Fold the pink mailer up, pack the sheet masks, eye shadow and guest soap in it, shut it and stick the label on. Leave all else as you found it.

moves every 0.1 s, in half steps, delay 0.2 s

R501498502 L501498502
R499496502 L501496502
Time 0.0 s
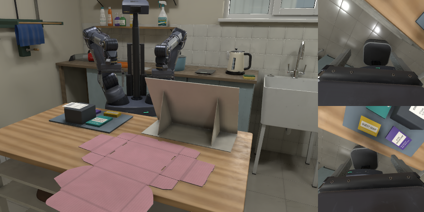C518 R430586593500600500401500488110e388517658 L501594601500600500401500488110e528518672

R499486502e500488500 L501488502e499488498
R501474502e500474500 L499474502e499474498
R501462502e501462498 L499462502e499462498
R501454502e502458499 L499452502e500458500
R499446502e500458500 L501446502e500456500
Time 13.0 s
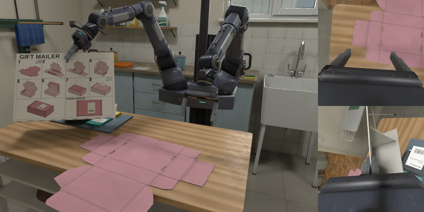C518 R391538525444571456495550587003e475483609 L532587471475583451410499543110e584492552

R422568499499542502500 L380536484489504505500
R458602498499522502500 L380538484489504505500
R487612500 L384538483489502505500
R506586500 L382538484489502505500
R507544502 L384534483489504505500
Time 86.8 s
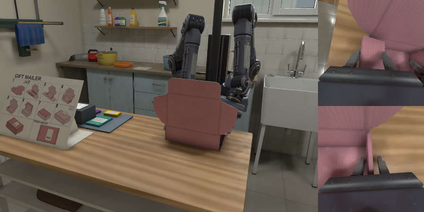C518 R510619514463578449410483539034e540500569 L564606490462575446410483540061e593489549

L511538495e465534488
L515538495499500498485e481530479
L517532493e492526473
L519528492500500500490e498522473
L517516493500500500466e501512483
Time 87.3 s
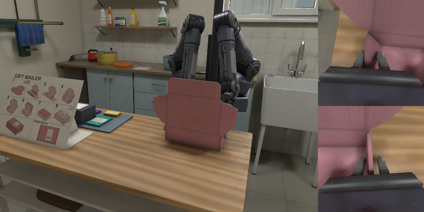C518 R510619514463578449410483539034e540500569 L564614489474576441409500541034e574497554

hold
hold
hold
hold
hold
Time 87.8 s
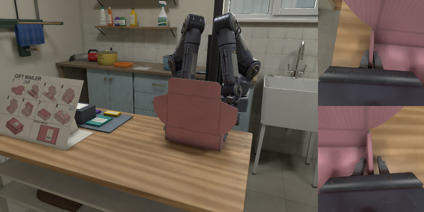C518 R510619514463578449410483539034e540500569 L566617488473576441409499541011e574500551

hold
hold
hold
hold
hold
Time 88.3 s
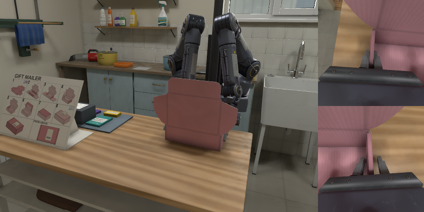C518 R510619514463578449410483539034e540500569 L566617488473576441409500541009e574500550

hold
hold
hold
hold
L498510501495498504500
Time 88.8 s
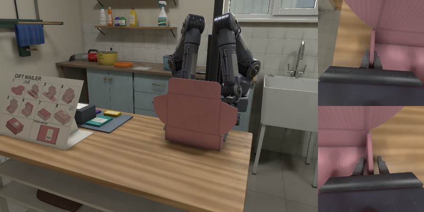C518 R510619514463578449410483539034e540500569 L566617487474577441409500541009e574500551

L498518499489500505500
L498526499485500507500
L498532499485500507500e462550486
hold
hold
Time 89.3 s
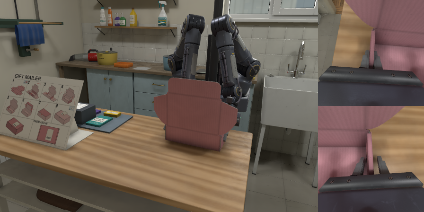C518 R510619514463577448410483539034e540500569 L566617487472573438409500541009e571502551

hold
hold
hold
hold
hold
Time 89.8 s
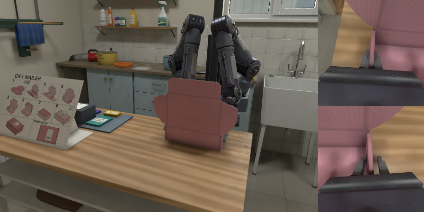C518 R510619514463578449410483539034e540500569 L566617487472572437409500541009e571502550

hold
hold
L498528501491500505525
hold
hold
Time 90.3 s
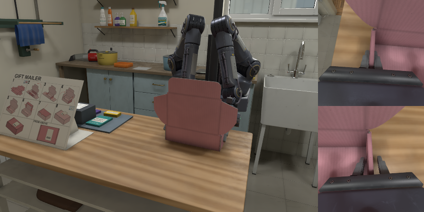C518 R510619514463578449410483539034e540500569 L566617487472572437409500541009e571502550

hold
hold
hold
Le475538487
Le492532475
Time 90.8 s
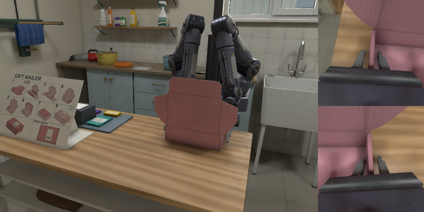C518 R510619514463577449410483539034e541500569 L566617487472573437409500541034e571502550

Le507526467
Le513524460
L501530498493500498500e503526470
L504534499498500486500e477526492
L505536496499500477500e448532516
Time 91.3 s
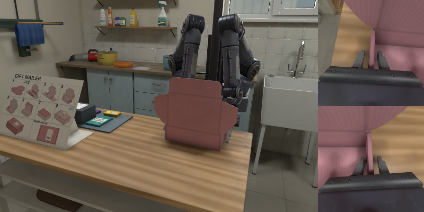C518 R510619514463577449410483539034e540500569 L566617487472573437409500541034e578500546

L506532494493500477500
L503526491486500483500
L499520490
L497516490487500500500
hold
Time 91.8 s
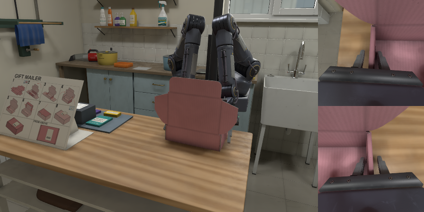C518 R510619514463577448410483539034e541500569 L568619488486579440411516542034e572501551

hold
R497502497491502499500 L494502494496498507500
R501486498488502489500 L491486499499498517500
R508460506485502484500 L492458509501498523500
R515430516484502482540 L498436521505504524500
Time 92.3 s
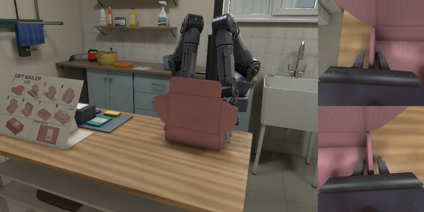C518 R510619514465578448409486540034e539500569 L568618487483578440410513542034e572500551

R513402528490500486540 L510424524509526514500
R501394529496500495540 L521430513506550500511
R486424529503500497540 L523444501503550495500
R476468530505500496540 L518462499501536496500
R464492532508500498536 L511472501501528496500
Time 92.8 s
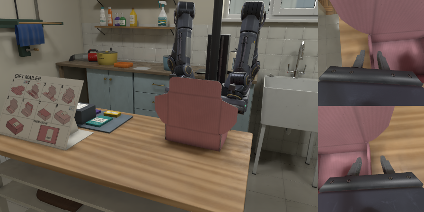C518 R512598518473577442409500541059e531484586 L569603491463579451421501561034e603486548

R461496535508500498500 L509474501501526496500
R467494535508500498500 L513474500501524496500
R465494536507500496500 L515472500501524496500
R459496536509498495500 L513468500501528498500
R450496536510500497500 L513466500503532497500
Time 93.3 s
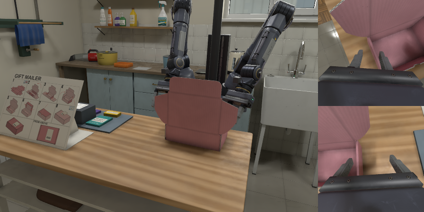C518 R503595527476582447409500541103e527479595 L573595490456581461438504579045e634487546

R446496535511500496500 L513462500503534497500e575536500
R445496533511500495500 L513462502503534497500
R413502529515500493500 L515450502503548495500
R383508521519500492500e469518466 L523436499504562493500
R365510518520500492500e461530449 L525434486505568490500
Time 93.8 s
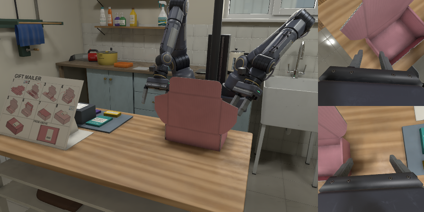C518 R491594535480586454409500541103e522477599 L576587490451583476461504592045e657496546

R359508518520500492500e451538444 L524440470505572490500
R361508517522498491500e443546442 L518452450505572490500
R365510518522498491500e436554440 L512462438505566490500
R362510519520500492500e428564443 L478484429504546493500
R366510520520500492500e424572450 L442504428501524496500
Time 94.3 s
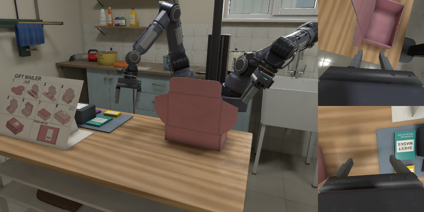C518 R454596540488595473408500539103e511485588 L583570482454588512526500597045e662509537

R414506514513500494500e447552470 L444512454
R469502507 L474506483499502498500
R501496502
hold
R502502499
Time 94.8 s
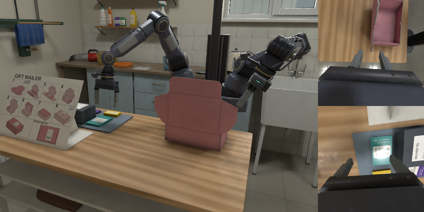C518 R432598543493599484408500539103e496497578 L575570470459589521542497591045e645520522

R501532498
R501564498
R499582498
R500584500
R500562500
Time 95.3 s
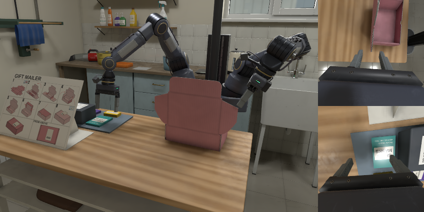C518 R432607542493598484408500539103e495500576 L575570470459589521541498591045e645520522

R501538502e490528482
R501518502e498516488
R502510501
R508504498
R513504496
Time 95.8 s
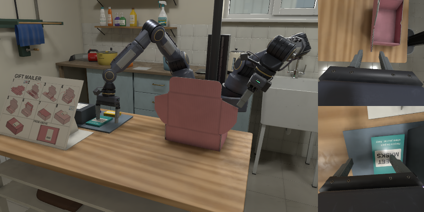C518 R432619542493598484408500539102e490508572 L575570470459589521541498591045e645520522

R519504494
R521502494
R515490495
R507474502
R486452515
